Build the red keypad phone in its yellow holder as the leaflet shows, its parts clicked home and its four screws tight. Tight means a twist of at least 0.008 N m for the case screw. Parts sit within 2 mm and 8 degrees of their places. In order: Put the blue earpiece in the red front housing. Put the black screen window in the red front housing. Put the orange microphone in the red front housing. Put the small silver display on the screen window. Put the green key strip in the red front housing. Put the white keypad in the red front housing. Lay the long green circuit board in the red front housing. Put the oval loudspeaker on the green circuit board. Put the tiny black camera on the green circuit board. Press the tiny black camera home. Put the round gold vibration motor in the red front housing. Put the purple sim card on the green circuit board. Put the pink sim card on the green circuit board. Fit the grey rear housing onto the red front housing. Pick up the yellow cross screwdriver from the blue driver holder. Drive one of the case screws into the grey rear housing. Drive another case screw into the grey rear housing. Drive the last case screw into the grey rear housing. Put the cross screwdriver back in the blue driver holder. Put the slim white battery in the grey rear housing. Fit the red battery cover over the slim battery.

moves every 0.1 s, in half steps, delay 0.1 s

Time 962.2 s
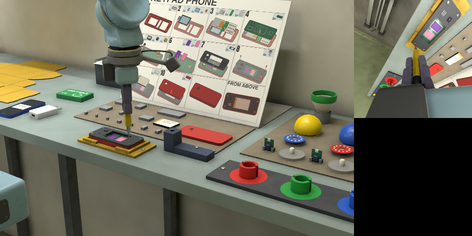C520 R471584493501600500479500598011e433469458

R498510500500548500500
R496512502500594500500
R494514504500614500500
R494514504500618500500
R494514504498618500500
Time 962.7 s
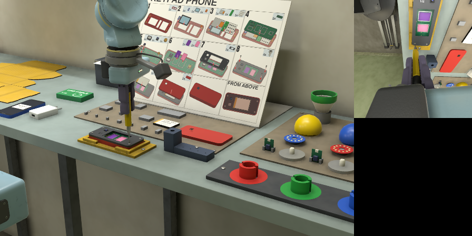C520 R470584494500600500546500589011e431469462

R496514506498618500500
R496514508498620500500e487504542
R498514508500620500500
R500514508500618500500
R502514508500620500500
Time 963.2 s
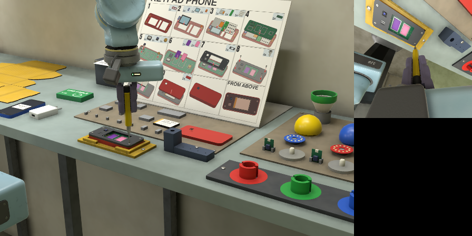C520 R469584495501600500600499500011e426468471

R502514508500620500500
R504514506500620500500
R504514506500618500500
R506514504500620500500
R506514504500620500500
